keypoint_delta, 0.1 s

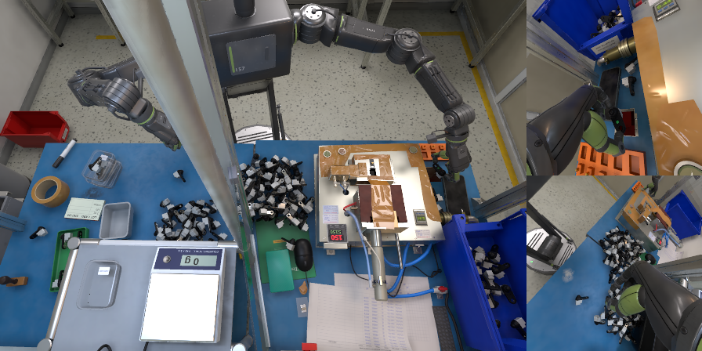R -297 756 458, -28 96 -3, 96 28 -3, 6, tips 15 32 125, 15 62 126, 6 43 75, -10 40 66, -21 39 59. L 603 974 453, -3 100 7, -43 -8 90, 32, tips 14 -13 112, 17 -74 107, 6 -45 63, -10 -43 56, -22 -42 51. Base. Camera 1014, -3 91 41, 100 3 0

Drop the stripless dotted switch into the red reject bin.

R500500500t500500499i500500500m500500500r500500500l500500500 L500500500507501486494498514t501491498i501507498m500500500r500501501l500500500 B500500500
